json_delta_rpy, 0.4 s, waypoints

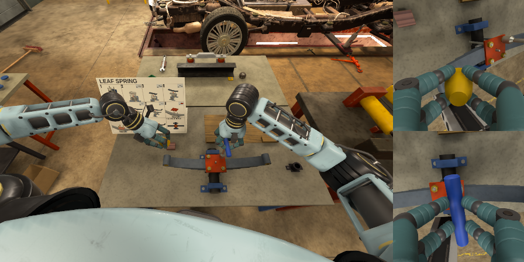R 407 -45 277, 0 0 -100, 15 -99 0, 11, tips 17 -17 131, 19 10 130, -19 15 131, -19 -12 129. L 365 194 268, 6 -47 -88, -2 -88 47, 7, tips 18 11 130, 19 -11 129, -19 -11 130, -19 11 129. Base. Head 12 57. Camera 122 16 773, 53 11 -84, 20 -98 0

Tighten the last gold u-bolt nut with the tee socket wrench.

{"right": {"position": {"x": 0.3, "y": -0.3, "z": 11.1}, "rotation": {"roll": -0.3, "pitch": -0.2, "yaw": 30.9}, "grip": 0.00, "thumb": {"thumb_x": 0.6, "thumb_y": 29.0, "thumb_z": -16.0}, "index": {"index_x": 3.0, "index_y": -32.9, "index_z": -20.4}, "middle": {"middle_x": 2.0, "middle_y": -43.0, "middle_z": -37.0}, "ring": {"ring_x": 3.0, "ring_y": 33.0, "ring_z": -21.0}}, "left": {"position": {"x": -0.1, "y": -0.3, "z": 0.2}, "rotation": {"roll": 0.1, "pitch": 0.0, "yaw": 0.0}, "grip": 0.00, "thumb": {"thumb_x": -2.6, "thumb_y": -23.3, "thumb_z": -12.1}, "index": {"index_x": 3.0, "index_y": 36.0, "index_z": -26.0}, "middle": {"middle_x": 3.0, "middle_y": 36.0, "middle_z": -26.0}, "ring": {"ring_x": 3.0, "ring_y": -35.1, "ring_z": -25.1}}, "base": {"forward": 0.1, "left": -0.1, "turn_left": 0.0}, "head": {"pan": -0.1, "tilt": 0.0}}
